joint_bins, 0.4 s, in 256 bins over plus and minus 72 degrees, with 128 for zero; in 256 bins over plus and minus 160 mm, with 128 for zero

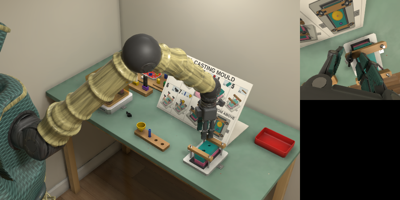R joints 165 38 -27 106 -35 -46 -144, 560 -663 101, 1 0 -100, -76 -65 -1, 46. Torso joints 536. Base. Camera -669 -1052 1230, 70 38 -60, 47 -88 0

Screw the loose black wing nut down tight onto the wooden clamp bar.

129 130 129 128 126 127 122 0 128 128 128 128
